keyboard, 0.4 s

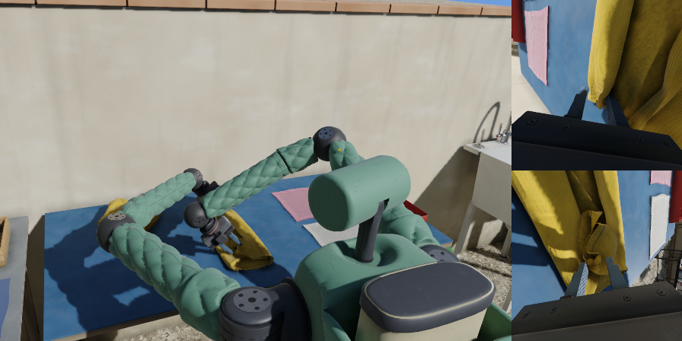R -29 895 1298, 61 75 26, 69 -67 29, 34. L -84 905 1590, 62 74 26, -69 67 -29, 34. Base. Camera 1736, 2 41 91, 100 -5 0

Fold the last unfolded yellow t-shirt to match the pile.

R> a20 r25 s10 k4 q1 j8 L> a30 r25 s12 k1 e1 j4
